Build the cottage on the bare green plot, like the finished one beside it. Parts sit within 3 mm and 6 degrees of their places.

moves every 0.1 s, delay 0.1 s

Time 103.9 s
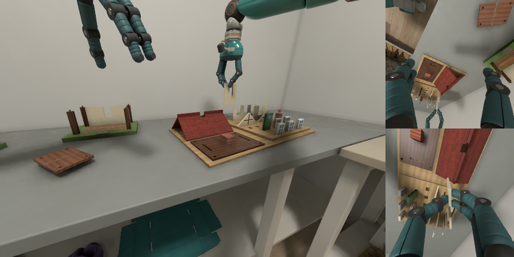C517 R531494388497600502421497561001t500491645i512509646m488508647e584447334 L465485316514597521417500556126t500575645i512426647m488426647e415428241 E454518

R469495482500484500500
R471496483499485500500
R478497487499488500500
R485498491500492500500
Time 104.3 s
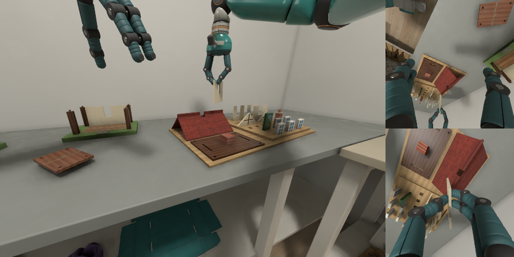C517 R519492381497600501409497542001t500491645i512509646m488508647e579456340 L465485316514597521417500556126t500575645i512426647m488426647e416428241 E454518

R493499495500496500500
hold
hold
B501500501
B505502509
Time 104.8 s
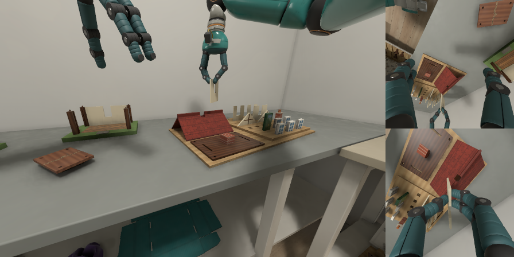C517 R517492379497600501408497539001t500491645i512509646m488508647e578457341 L465485316514597521417500556126t500575645i512426647m488426647e415428241 E454518

B512505522
B519509538
B526512551
B532515561
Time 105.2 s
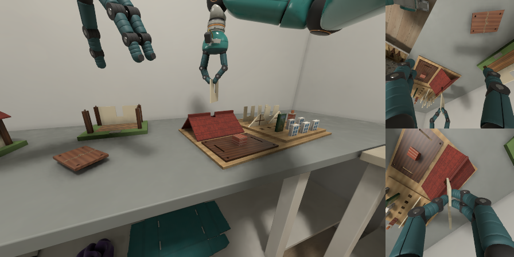C517 R517492379497600501408497539001t500491645i512509646m488508647e573457342 L465485316514597521417500556126t500575645i512426647m488426647e413428240 E454518

B535517567
B535517568
B533516566
B530514560
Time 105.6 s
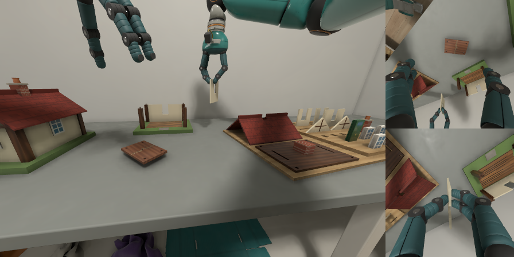C518 R517492379497600501408497539001t500491645i512509646m488508647e573457342 L465485316515597521417500556126t500575645i512426647m488426647e413428239 E454518

B525512549
B519509536
B511505521
Rt500506498i500495498
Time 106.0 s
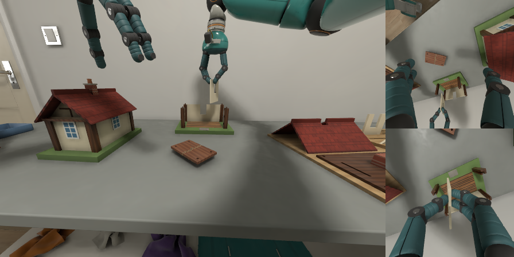C518 R517492379498600501408498539001t500491645i512509646m488508647e578457341 L465485316515597521417501556126t500575645i512426647m488426647e415428241 E454518

hold
hold
hold
hold
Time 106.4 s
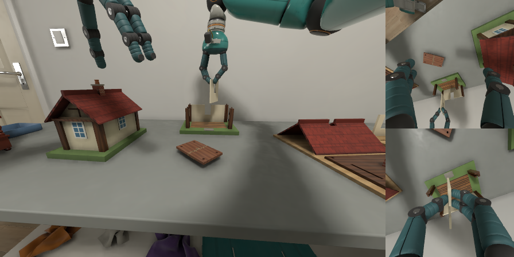C517 R517492379497600501408497539001t500491645i512509646m488508647e578457340 L465485316514597521417500556126t500575645i512426647m488426647e415428241 E454518

hold
R500500500
hold
hold
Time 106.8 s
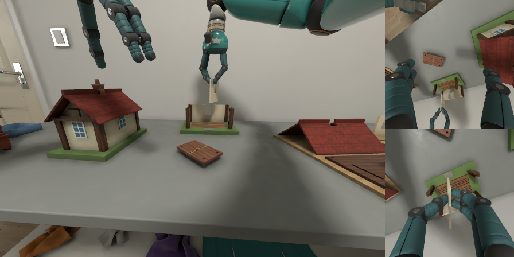C517 R517492379497600501408497539001t500491645i512509646m488508647e578457341 L465485316514597521417500556126t500575645i512426647m488426647e415428241 E454518

R493500503500497500500e494503503
R484499507501493501500e483505509
R473499512501488501500e474508513
R466499516501484501500e466504514
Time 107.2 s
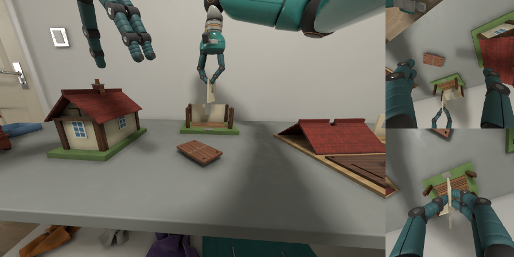C517 R512492382496600502405496532001t500491645i512509646m488508647e571460344 L465485316514597521417500556126t500575645i512426647m488426647e416428241 E454518

R462501517501482502500e464504512
R463500516501483502500e464499510
R473506511501488501500
R485511507501493501500
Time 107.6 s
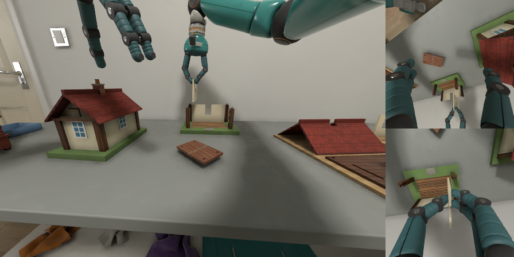C517 R496492388494600501400494507001t500491645i512509646m488508647e556460348 L465485316514597521417500556126t500575645i512426647m488426647e415428241 E454518

R494508504501497501500
hold
hold
hold
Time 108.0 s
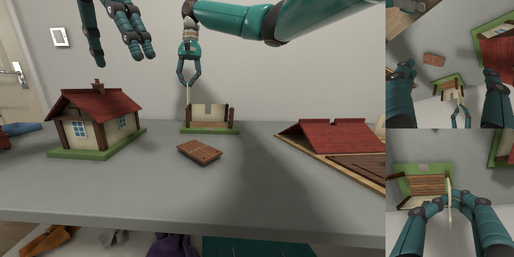C517 R493494390493600502400493503001t500491645i512509646m488508647e555461348 L465484316514597521417500556126t500575645i512426647m488426647e415428241 E454518

hold
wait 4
R501500500
hold
hold
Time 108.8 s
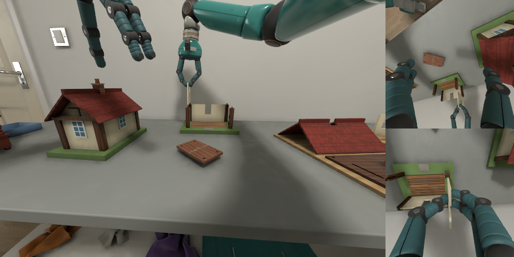C517 R493494390493600502400493503001t500491645i512509646m488508647e556461348 L465484316514597521417500556126t500575645i512426647m488426647e415428241 E454518

hold
R500503500500499499500
R500506500
hold
hold
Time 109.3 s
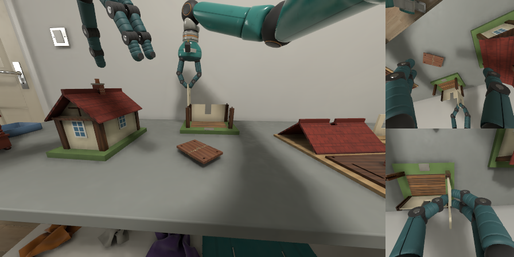C517 R493496390494600502400494502001t500491645i512509646m488508647e555461348 L465484316514597521417500556126t500575645i512426647m488426647e415428241 E454518

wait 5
R500501500
R500501500500500501500
R500503501
R500505501
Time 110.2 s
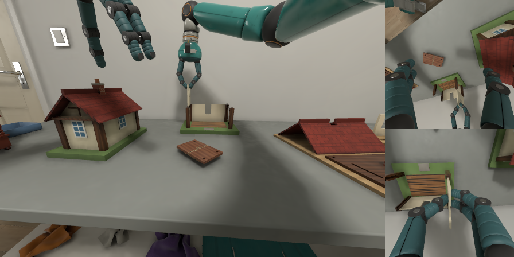C517 R494496390493600502400493503001t500491645i512509646m488508647e556462348 L465484316514597521417500556126t500575645i512426647m488426647e415428241 E454518

R499506500
R500505499
R500503499
R500501500
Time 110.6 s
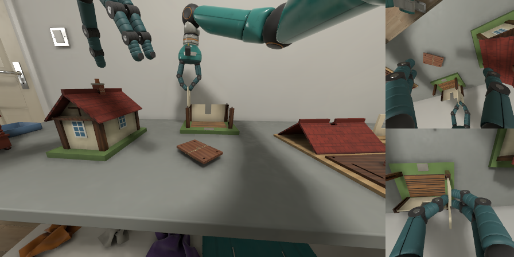C517 R494499390493600502400493502001t500491645i512509646m488508647e557462348 L465484316514597521417500556126t500575645i512426647m488426647e415428241 E454518

hold
hold
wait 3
R500507500
R500515500
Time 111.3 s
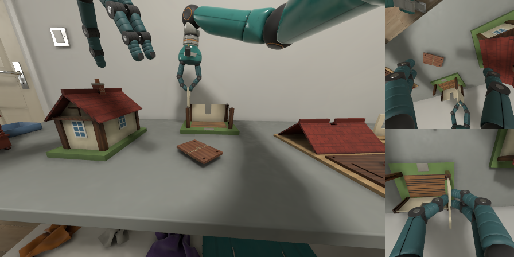C517 R493500390493600502400493502001t500491645i512509646m488508647e557463348 L465484316514597521417500556126t500575645i512426647m488426647e415428241 E454518

R500520501
R500522501
R500523500
R500523500
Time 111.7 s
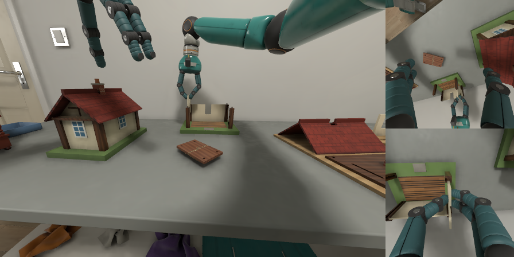C517 R493509390493600501400493503001t500491645i512509646m488508647e558466348 L465484316514597521417500556126t500575645i512426647m488426647e415428241 E454518

R500522500
R500520501
R500514501
R500508500t500505498i500496499m500496498
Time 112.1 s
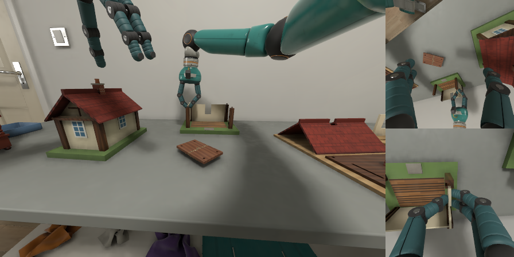C517 R493518390493600501400493503001t500491645i512509646m488508647e559470348 L465484316514597521417500556126t500575645i512426647m488426647e415428241 E454518

Rt500502499i500499499m500499499
R500501500t500499500i500501500m500501500
R500500500500499500500t500498500i500502500m500502500
R500500500t500496500i500503500m500503500
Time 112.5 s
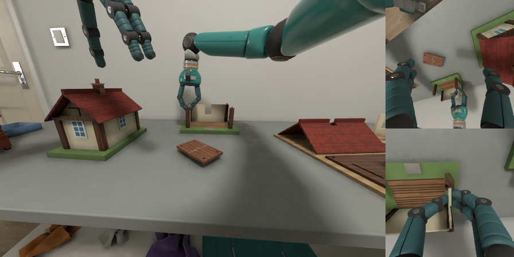C517 R493519390493600501400493502004t500489646i512511647m488510647e559470348 L465484316514597521417500556126t500575645i512426647m488426647e415428241 E454518

Rt500496500i500504500m500504500
Rt500496500i500504500m500505500
Rt500497500
hold
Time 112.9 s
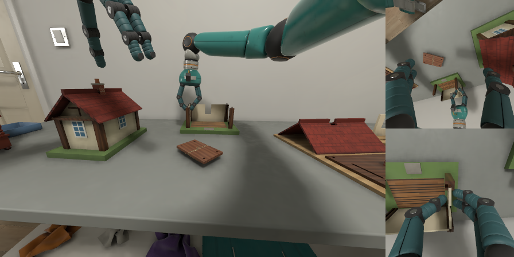C517 R493519390493600501400493502013t500485646i512514646m488514647e559470348 L465484316514597521417500556126t500575645i512426647m488426647e415428241 E454518

hold
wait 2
R500492500
R502482500500501500500
R511475503500505500500
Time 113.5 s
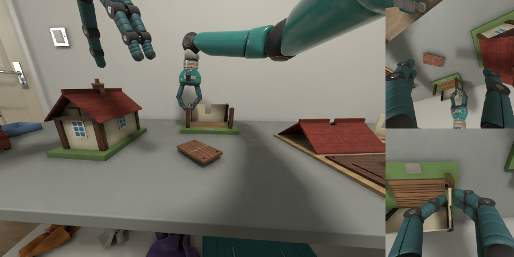C517 R493516390493600501400493502014t500484646i512515647m488515647e559468348 L465484316514597521417500556126t500575645i512426647m488426647e415428241 E454518

R521475506500510499500
R530484509500514499500
R534495510500516500500e521486494
R537500510500517500500
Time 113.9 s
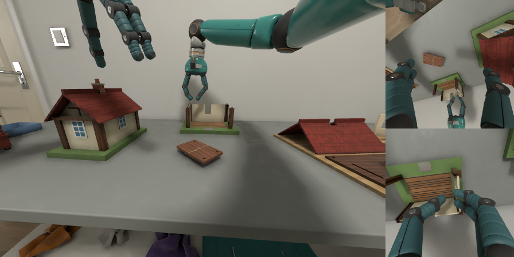C517 R503508393494600503402493518014t500484646i512515647m488515647e566463346 L465485316515597521417500556126t500575645i512426647m488426647e415428241 E454518

R537501510500517499500
R536502510499516499500
R536500511499516500500
R536500510500517500500
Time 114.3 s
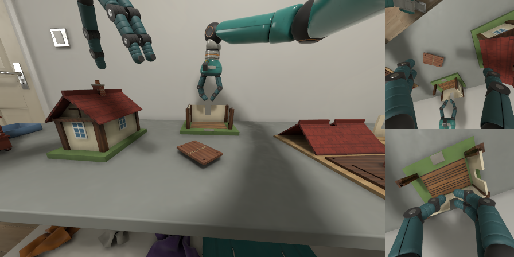C517 R519509398495600503410494543014t500484646i512515647m488515647e575459342 L465485316514597521417500556126t500575645i512426647m488426647e415428241 E454518

R534500509500516499500
R526500507499512499500
R516501505499507500500
R508501503500504500500
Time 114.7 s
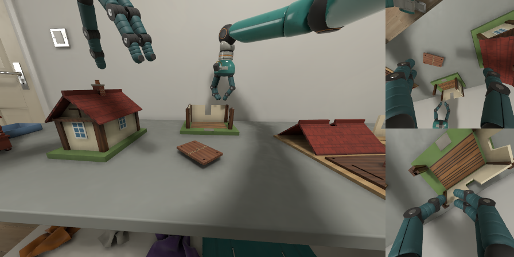C517 R532509402496600503421495561014t500484646i512515647m488515647e579456340 L465485316514597521417500556126t500575645i512426647m488426647e415428241 E454518

hold
hold
hold
B498499497
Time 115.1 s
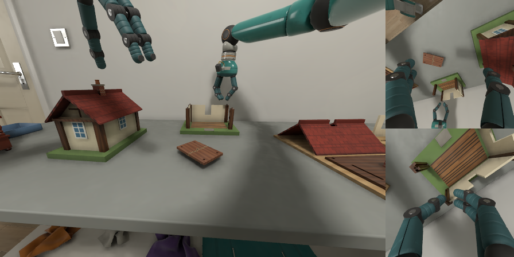C517 R534509402496600503422495563014t500484646i512515647m488515647e579455340 L465485316514597521417500556126t500575645i512426647m488426647e415428241 E454518

B494494487
B487488472
B480483458
B474479446
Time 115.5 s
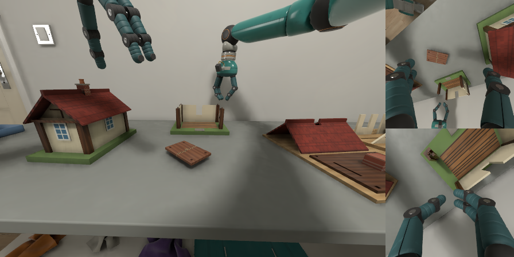C518 R534509402497600503422496562014t500484646i512515647m488515647e580455339 L465485316515597521417500556126t500575645i512426647m488426647e416428241 E454518

B469475438
B466473432
B465472429
B466472429
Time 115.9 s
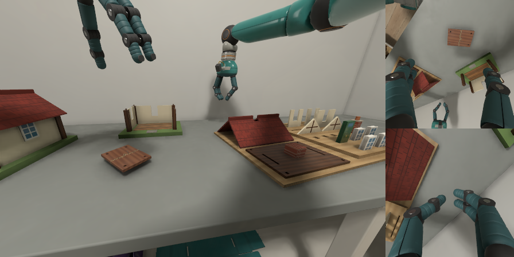C518 R534509402496600503422495562014t500484646i512515647m488515647e579455339 L465485316514597521417500556126t500575645i512426647m488426647e415428241 E454518

B467474433
B470477439
B475480448
B481484460
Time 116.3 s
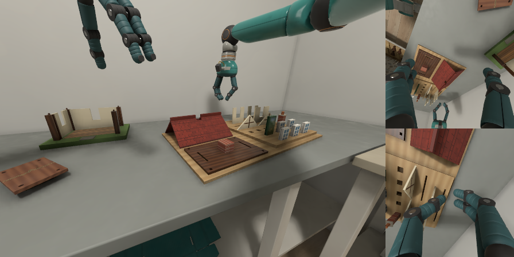C517 R534509402496600503422495562014t500484646i512515647m488515647e579455340 L465485316514597521417500556126t500575645i512426647m488426647e415428241 E454518

B488489474
B495495488
hold
hold
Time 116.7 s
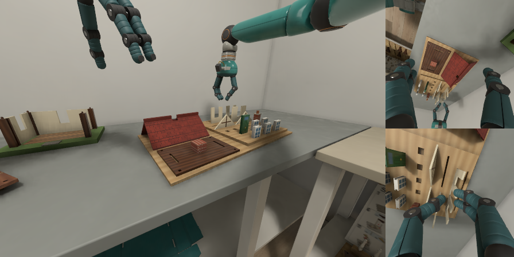C517 R534509402496600503422495562014t500484646i512515647m488515647e579455340 L465485316514597521417500556126t500575645i512426647m488426647e415428241 E454518

hold
hold
hold
hold
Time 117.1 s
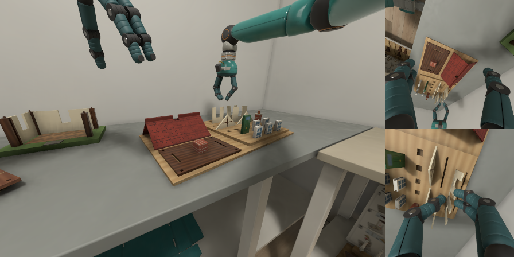C517 R534509402496600503422495562014t500484646i512515647m488515647e579455340 L465485316514597521417500556126t500575645i512426647m488426647e415428241 E454518

hold
R506501502500503500500
R513502504500506500500
R521503506499510500500
R527505508499514500500
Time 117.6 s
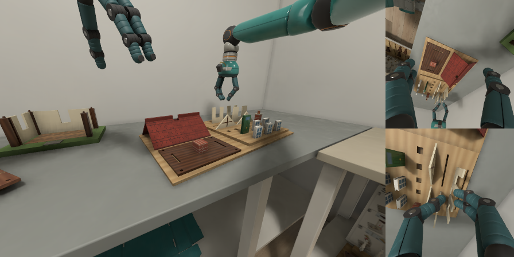C517 R537510403497600503426495567014t500484646i512515647m488515647e580454339 L465485316514597521417500556126t500575645i512426647m488426647e415428241 E454518

R530507509500516500500
R529509509500515500500
R521511506499510500500
R512513504499505500500
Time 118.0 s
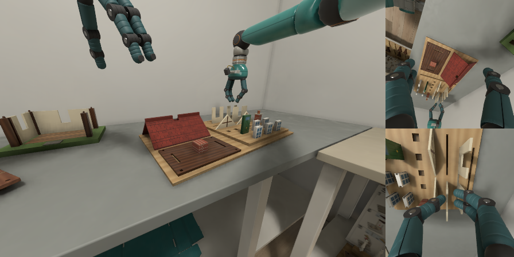C517 R550513407497600503443496582014t500484646i512515647m488515647e582454338 L465485316514597521417500556126t500575645i512426647m488426647e415428241 E454518

R505509502500502500500
hold
hold
hold
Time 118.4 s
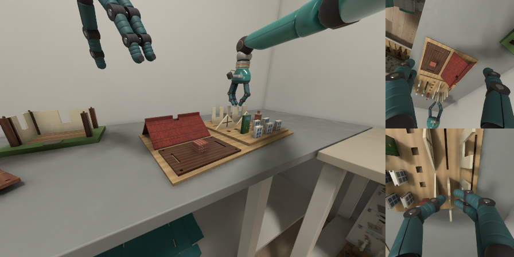C517 R552516408497600502445496584014t500484646i512515647m488515647e582454338 L465485316514597521417500556126t500575645i512426647m488426647e415428241 E454518

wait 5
R499500500
hold
hold
hold
R500506500
R500511500
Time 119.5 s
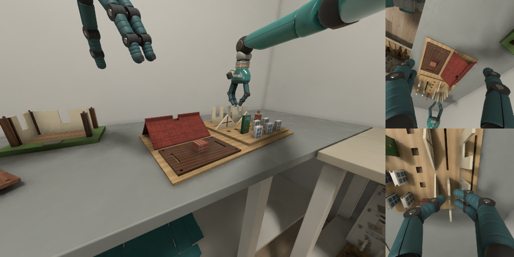C517 R551516408497600503445496584014t500484646i512515647m488515647e582455338 L465485316514597521417500556126t500575645i512426647m488426647e415428241 E454518

R500513499
R499511500
R500507500500501499500
hold
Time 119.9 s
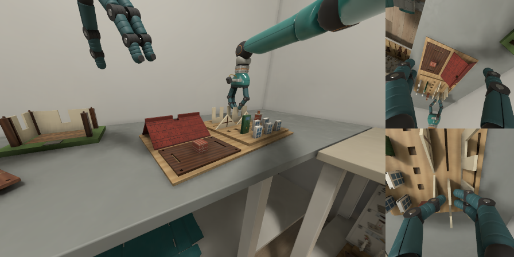C517 R551522408497600502445497584014t500484646i512515647m488515647e582456338 L465485316514597521417500556126t500575645i512426647m488426647e415428241 E454518

hold
Rt500505500i500496500m500495500
Ri500495500m500494500
Rt500505500i500495500m500494500
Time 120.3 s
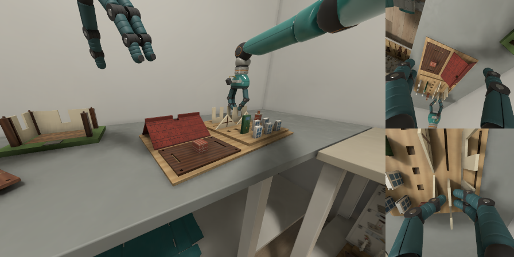C517 R551522408498600502446497584008t500487646i512513647m488512647e582456338 L465485316514597521417500556126t500575645i512426647m488426647e415428241 E454518

Rt500505500i500495500m500494500
Rt500505500i500495500m500494500
Rt500501500i500495500m500498499
Rt500503498i500498499m500497498
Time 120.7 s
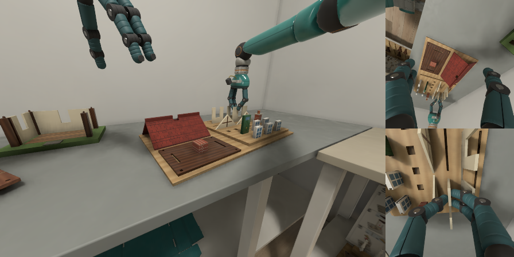C517 R551522408498600502446497584002t500490647i512509647m488509648e582456338 L465485316514597521417500556126t500575645i512426647m488426647e415428241 E454518

Rt500507497i500497498m500494497
Rt500509496i500496497
hold
Rt500507497m500494498
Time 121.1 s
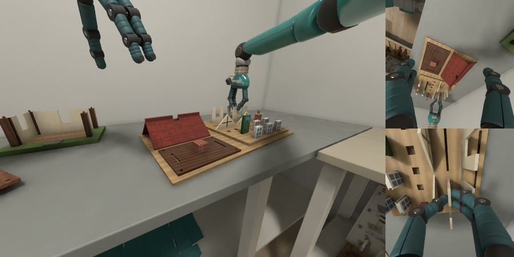C517 R551522408498600502446497584001t500491646i512509646m488508647e582456338 L465485316514597521417500556126t500575645i512426647m488426647e415428241 E454518

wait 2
R500494500
R500488500
R499480498500497500500
R497473496500494500500
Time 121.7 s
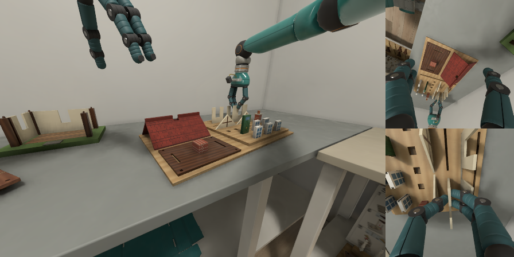C517 R551518408498600502445497584001t500491646i512509646m488508647e582455338 L465485316514597521417500556126t500575645i512426647m488426647e415428241 E454518

R495470492500490500500
R493470488500485500500
R492473487500483500500
R492477487500483500500
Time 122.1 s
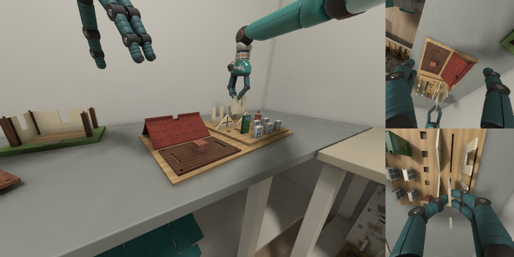C517 R549505404498600503431497572001t500491646i512509646m488508647e584448335 L465485316514597521417500556126t500575645i512426647m488426647e415428241 E454518

R492480487500482500500
R492482487499482500500
R492484487499483500500
R493485488500485500500
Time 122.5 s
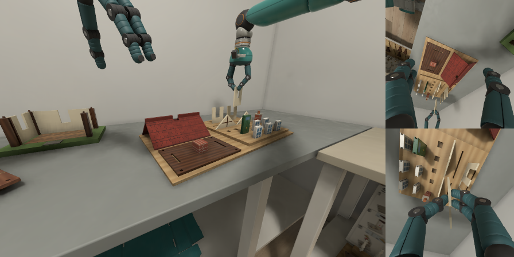C517 R545497398497600501414497551001t500491646i512509646m488508647e585443332 L465485316514597521417500556126t500575645i512426647m488426647e415428241 E454518

R495489491500488500500
R496493494500492500500
R498497497500496500500
hold
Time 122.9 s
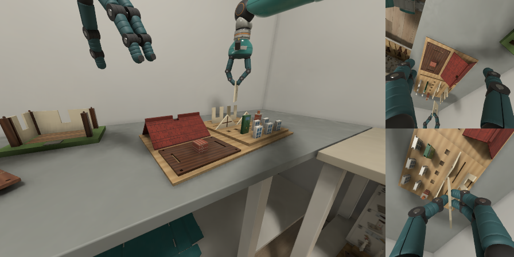C517 R543492394497600502407497537001t500491646i512509646m488508647e586440331 L465485316514597521417500556126t500575645i512426647m488426647e415428241 E454518

hold
B501501501
B504503508
B509508520
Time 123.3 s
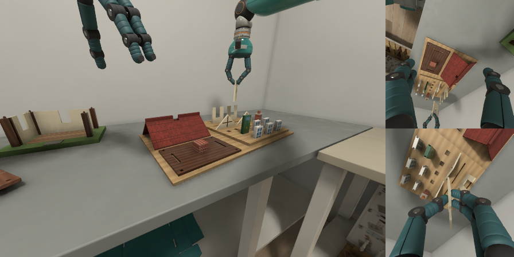C517 R543492394497600502407496537001t500491646i512509646m488508647e586440331 L465485316514597521417500556126t500575645i512426647m488426647e415428241 E454518

B515515534
B521521547
R497499500500500499500 B526525558
B529528566
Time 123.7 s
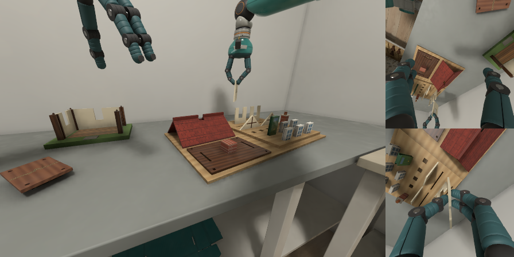C517 R543492394497600501407497537001t500491646i512509646m488508647e586440331 L465485316514597521417500556126t500575645i512426647m488426647e415428241 E454518

B530531570
B530532572
B530531571
B528528565
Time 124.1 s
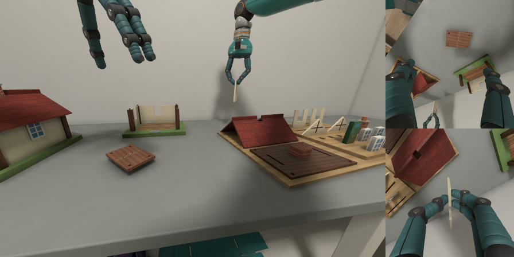C517 R543492394498600501407497537001t500491646i512509646m488508647e586441331 L465485316515597521417500556126t500575645i512426647m488426647e416428241 E454518

B525525557
B521521548
B515515536
B509509522
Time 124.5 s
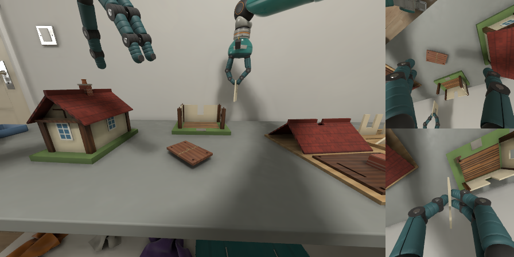C517 R543492394498600501407498537001t500491646i512509646m488508647e587441331 L465485316515597521417501556126t500575645i512426647m488426647e416428241 E454518

hold
hold
hold
hold
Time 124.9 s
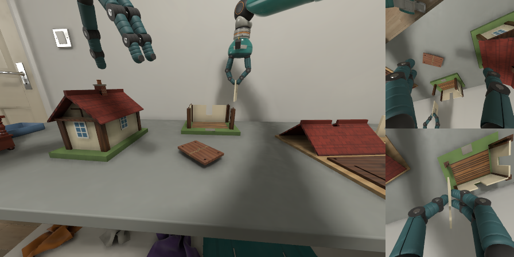C517 R543492394497600501407497537001t500491646i512509646m488508647e586441331 L465485316514597521417500556126t500575645i512426647m488426647e415428241 E454518

hold
hold
hold
hold
R498500498500497500500
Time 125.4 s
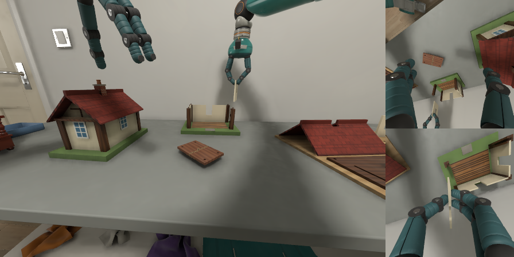C517 R543492394497600501407497537001t500491646i512509646m488508647e586441331 L465485316514597521417500556126t500575645i512426647m488426647e415428241 E454518

R496499495500494500500
R495499492500490500500
R493500489500486501500
R492502488500485501500
